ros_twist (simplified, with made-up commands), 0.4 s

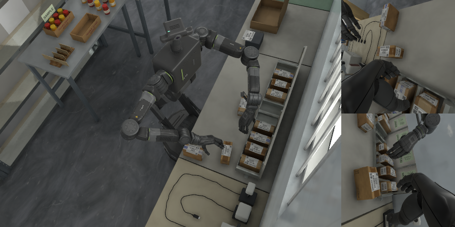R 451 -298 193, 56 -9 -82, 43 88 20, 69, tips 15 5 124, 21 89 125, 4 89 125, -12 90 121, -27 91 109. L 524 -26 146, 33 17 -93, 31 91 28, 69, tips 15 -5 124, 21 -89 125, 4 -89 125, -13 -89 122, -27 -89 109. Base. Camera 862 -909 1888, -39 34 -86, 79 60 -12

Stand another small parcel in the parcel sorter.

right_twist: {linear: {x: 0.000, y: 0.000, z: 0.000}, angular: {x: 0.00, y: 0.00, z: 0.00}}
right_gripper: {position: 0.069}
right_thumb: {thumb_x: 0.000, thumb_y: 0.000, thumb_z: 0.000}
right_index: {index_x: 0.000, index_y: 0.000, index_z: 0.000}
right_middle: {middle_x: 0.000, middle_y: 0.000, middle_z: 0.000}
right_ring: {ring_x: 0.000, ring_y: 0.000, ring_z: 0.000}
right_little: {little_x: 0.000, little_y: 0.000, little_z: 0.000}
left_twist: {linear: {x: -0.078, y: 0.107, z: -0.001}, angular: {x: 0.22, y: 0.41, z: -0.51}}
left_gripper: {position: 0.069}
left_thumb: {thumb_x: 0.000, thumb_y: 0.000, thumb_z: 0.000}
left_index: {index_x: 0.000, index_y: 0.000, index_z: 0.000}
left_middle: {middle_x: 0.000, middle_y: 0.000, middle_z: 0.000}
left_ring: {ring_x: 0.000, ring_y: 0.000, ring_z: 0.000}
left_little: {little_x: 0.000, little_y: 0.000, little_z: 0.000}
cmd_vel: {linear: {x: 0.000, y: 0.000}, angular: {z: 0.000}}
